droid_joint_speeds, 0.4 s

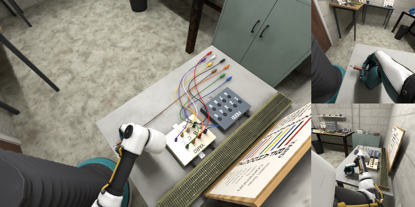R joints 9 28 97 73 -95 -33, 375 -232 17, -38 28 -88, 59 81 0, 0, tips 18 38 105, 19 53 107, 7 44 66, -10 40 59, -21 40 54. Torso joints 428. Base. Camera 292 -471 694, 40 25 -88, 45 -89 -5

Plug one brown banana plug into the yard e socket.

[0.00, 0.04, 0.07, 0.04, -0.02, 0.08, 1.00, -0.001, 0.000, 0.000, 0.000, 0.002, 0.003, 0.000, 0.003, -0.006, 0.000, 0.001, -0.003, -0.002, 0.002, -0.006, 0.000, 0.000, 0.000, 0.000]
